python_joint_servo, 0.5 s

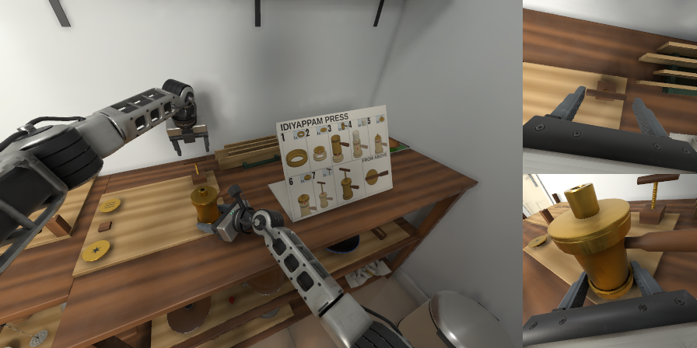R joints 28 -11 -40 68 -129 41 -45, 483 215 28, 32 86 -41, 94 -35 0, 69. L joints 84 28 -76 43 -114 80 41, 665 322 145, 28 14 -95, 44 -90 -1, 81. Torso joints 393. Base. Camera 126 12 480, 79 11 -61, 14 -99 0
right.servo_j([0.492, -0.194, -0.705, 1.194, -2.255, 0.719, -0.785])
right.gripper.move(0.069)
left.servo_j([1.474, 0.481, -1.319, 0.747, -1.996, 1.404, 0.707])
left.gripper.move(0.081)
torso.move(0.393)
base.move(0.000, 0.000, 0.000)

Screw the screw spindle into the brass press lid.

right.servo_j([0.492, -0.193, -0.705, 1.195, -2.253, 0.721, -0.787])
right.gripper.move(0.059)
left.servo_j([1.473, 0.467, -1.324, 0.726, -2.012, 1.404, 0.774])
